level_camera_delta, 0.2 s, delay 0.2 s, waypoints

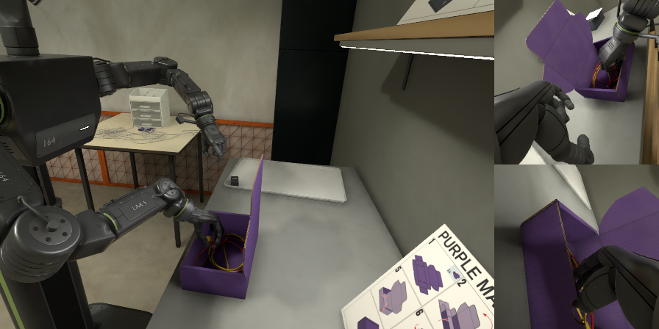R -83 525 647, 26 94 -22, 86 -12 50, 11, tips 12 26 104, 17 50 105, 4 49 106, -11 43 102, -23 46 92. L -105 371 872, 0 100 0, -65 0 76, 27, tips 13 -12 90, 13 -67 92, 5 -37 63, -8 -34 56, -18 -33 50. Base. Camera 1392, 1 40 92, 100 -3 0

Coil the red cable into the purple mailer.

R498504497502504500489t501514496i499493498m500493497r500500500 L500500501500499500499t500500501m500500499l500500500 B500499500
